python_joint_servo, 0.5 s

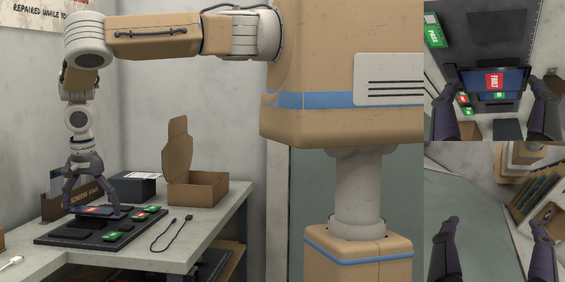R joints 160 16 -130 92 -84 64 54, 334 -236 476, 0 0 -100, 0 100 0, 126, tips 0 -74 146, 0 74 147. L joints 94 89 -121 92 -54 4 -30, 276 571 58, 15 -9 -98, 54 84 0, 120, tips 0 69 147, 0 -68 147. Torso joints 611. Base. Camera -994 628 398, 95 -27 -14, -28 -96 0
right.servo_j([2.790, 0.288, -2.261, 1.599, -1.467, 1.115, 0.938])
right.gripper.move(0.126)
right.move_thumb(0.000, -0.074, 0.146)
right.move_index(0.000, 0.074, 0.147)
left.servo_j([1.645, 1.559, -2.114, 1.600, -0.939, 0.074, -0.532])
left.gripper.move(0.120)
left.move_thumb(0.000, 0.069, 0.147)
left.move_index(0.000, -0.068, 0.147)
torso.move(0.611)
base.move(0.000, 0.000, 0.000)

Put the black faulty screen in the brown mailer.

right.servo_j([2.789, 0.287, -2.262, 1.598, -1.467, 1.115, 0.937])
left.servo_j([1.662, 1.517, -2.020, 1.955, -1.050, -0.153, 0.112])
left.gripper.move(0.106)
left.move_thumb(0.000, 0.054, 0.150)
left.move_index(0.000, -0.045, 0.151)
